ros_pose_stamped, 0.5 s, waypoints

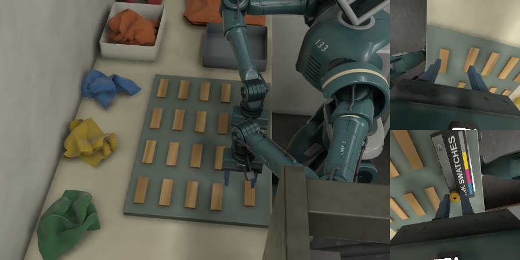R 295 88 95, 0 -1 -100, -99 11 0, 24. L 325 288 124, 0 0 -100, 100 -7 0, 64. Base. Camera 439 1241 1334, 1 -69 -72, -100 -4 2
right_pose: {position: {x: 0.2949, y: 0.0878, z: 0.0948}, orientation: {x: 0.667, y: -0.745, z: 0.005, w: 0.002}}
right_gripper: {position: 0.0240}
left_pose: {position: {x: 0.3250, y: 0.2880, z: 0.1240}, orientation: {x: -0.730, y: -0.683, z: -0.002, w: 0.000}}
left_gripper: {position: 0.0640}
base: {forward: 0.0000, left: 0.0000, turn_left: 0.000}

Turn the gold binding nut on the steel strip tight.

right_pose: {position: {x: 0.2950, y: 0.0883, z: 0.0947}, orientation: {x: 0.143, y: -0.990, z: 0.004, w: 0.001}}
right_gripper: {position: 0.0186}
left_pose: {position: {x: 0.3251, y: 0.2880, z: 0.1241}, orientation: {x: -0.730, y: -0.683, z: -0.002, w: 0.000}}
base: {forward: -0.0002, left: 0.0000, turn_left: 0.000}
